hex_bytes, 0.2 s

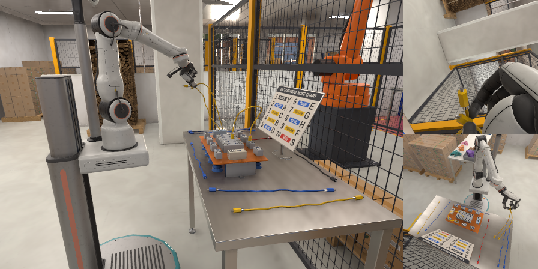R -52 139 1593, 51 78 37, -36 -19 91, 1, tips 23 49 155, 26 78 158, 9 64 90, -15 61 79, -31 59 72. Base. Camera 1368, 0 28 96, 100 1 0

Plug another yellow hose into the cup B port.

6827EF81C8027A2860FFF80B8287ED8097CE7E7800800800800800800800800800800800800
